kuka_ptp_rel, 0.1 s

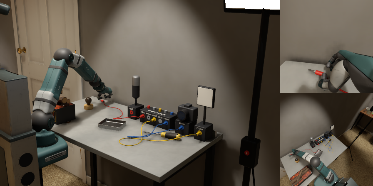R joints -21 30 99 3 47, 669 268 28, 14 52 -84, 97 -25 0, 11, tips 17 28 107, 18 66 107, 6 44 74. Torso joints 411. Camera -636 -1294 669, 70 66 -28, 69 -73 1

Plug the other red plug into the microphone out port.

PTP_REL {A1 -0.38, A2 1.13, A3 -0.48, A4 -0.60, A5 0.25}
GRIP(11.7)
